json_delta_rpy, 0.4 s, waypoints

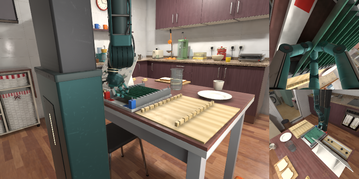R 266 244 59, 50 3 -86, 86 3 50, 0, tips 0 -12 150, 6 3 147, -6 3 147. Base. Camera -252 -448 322, 64 73 -26, 75 -66 -2

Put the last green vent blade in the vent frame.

{"arm": {"position": {"x": -0.6, "y": -0.5, "z": -0.7}, "thumb": {"thumb_x": 0.0, "thumb_y": -1.2, "thumb_z": 0.1}, "index": {"index_x": 1.0, "index_y": 0.0, "index_z": 0.0}, "middle": {"middle_x": -1.0, "middle_y": 0.0, "middle_z": 0.0}}, "base": {"forward": 0.0, "left": 0.0, "turn_left": 0.1}}
